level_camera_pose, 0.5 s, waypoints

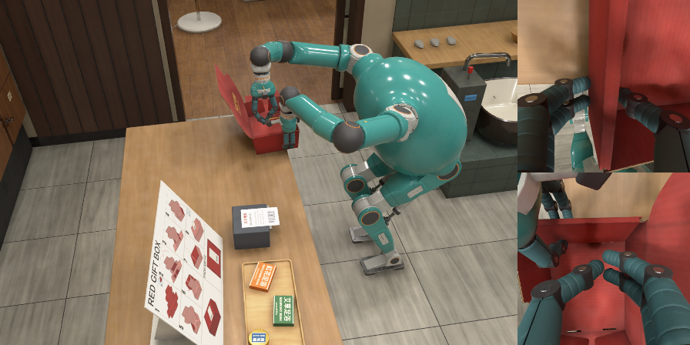R -19 1099 1577, 4 97 -23, -99 0 -16, 0, tips 0 -8 145, 12 7 147, -12 6 146. L 57 1174 1543, -5 97 24, -16 -25 96, 27, tips 0 22 145, 12 -22 147, -12 -22 147. Base. Camera 1218, -3 65 76, 100 4 0
R495775644504597477401500484000t500500500i500500500m500500500 L514794636495597524484475596027t500500500i500500500m500500500 B500500500

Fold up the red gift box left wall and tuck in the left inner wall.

R496770659509585449401501484026t500485501i500514500m500515501 L514794636495597524484475596024t500499500i500501500m500501500
